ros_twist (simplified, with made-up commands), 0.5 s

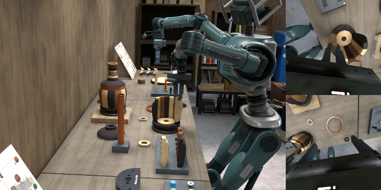R 468 -268 309, -1 0 -100, 0 -100 0, 110. L 353 61 185, 0 0 -100, 88 -48 0, 16. Base. Camera 416 1632 634, 7 -96 -27, -100 -8 2

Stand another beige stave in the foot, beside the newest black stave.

right_twist: {linear: {x: 0.000, y: 0.000, z: 0.000}, angular: {x: 0.00, y: 0.00, z: 0.00}}
right_gripper: {position: 0.110}
left_twist: {linear: {x: 0.004, y: -0.007, z: -0.011}, angular: {x: 0.00, y: 0.00, z: 0.00}}
left_gripper: {position: 0.000}
cmd_vel: {linear: {x: 0.000, y: 0.000}, angular: {z: 0.000}}
